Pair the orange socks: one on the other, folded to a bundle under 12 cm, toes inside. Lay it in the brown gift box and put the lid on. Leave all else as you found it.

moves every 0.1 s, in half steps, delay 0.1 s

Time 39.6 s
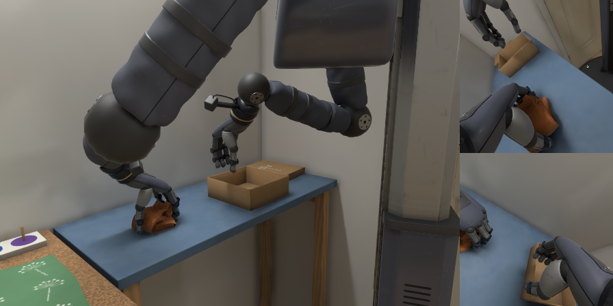C513 R492558465500600500445500584046t514516624i521577626m504577626r488578621l472580610e576533477 L450586443500600500426500433072t515498625i521412626m504409625r487410621l473413610e461517360

Lt500498500i500500499m501500500r500504500
Lt501492500i500502500m500501500r500503500l500502500
Lt501486499i500506499m500503499r500504500l500504500
Lt501484499i499508500
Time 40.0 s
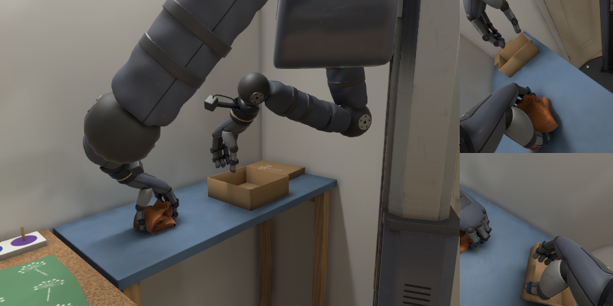C513 R492558465500600500445500584046t514516624i521577626m504577626r488578621l472580610e576533477 L450586443500600500426500433059t515489625i521417625m504415625r487418621l473417609e461517360

Lt500487498i500509499m500506499r500505500l500505500
Li500507500m500506500r500507500l500506500
L500496500t500498500m500506500r500507500l500507500e492494497
L500472500t500501500r500506500l500506500
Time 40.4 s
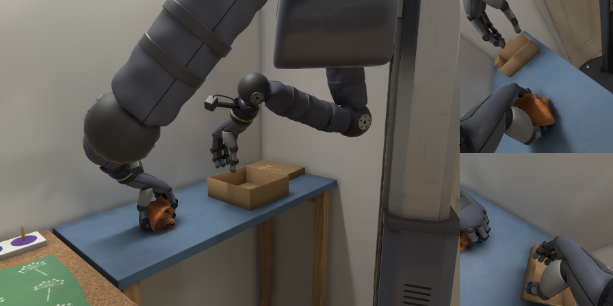C513 R492558465500600500445500584046t514516624i521577626m504577626r488578621l472580610e576533477 L450586443500600500426500433035t516475623i521427625m504423625r487425622l473424609e460517360

L500442500t500502501m500503500r500505500l500505500
L501420502i500501500r500504500
L500414500t500502500l500502500
L500422500m500501500r500502500l500502500
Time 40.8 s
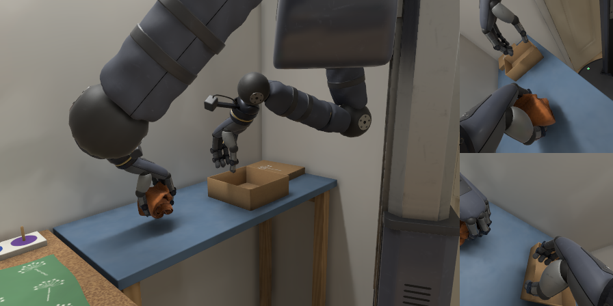C513 R492558465500600500445500584046t514516624i521577626m504577626r488578621l472580610e576533477 L451573443500600500426500433035t516477624i521429625m504426625r487431622l473429609e456513356

L500440500t500501500
L500466500
Lr500501500
hold
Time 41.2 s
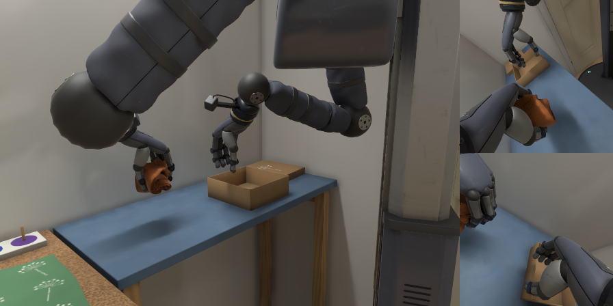C513 R492558465500600500445500584046t514516624i521577626m504577626r488578621l472580610e576533477 L450562443500600500426500433036t516479624i521429625m504427625r487432622l473431609e454511354

hold
hold
hold
hold
hold
hold
hold
hold
Lt499500500
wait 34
B500500498
B500500495
